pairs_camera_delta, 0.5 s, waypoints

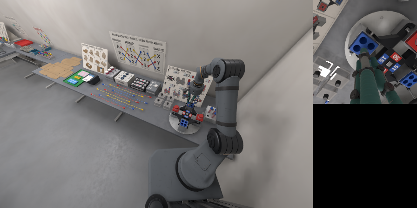R 283 -11 881, -2 63 78, 84 44 -33, 19. Base. Camera 1631, 0 -61 -79

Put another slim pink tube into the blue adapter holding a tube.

position x=+0 y=-1 z=-1 grip=+15
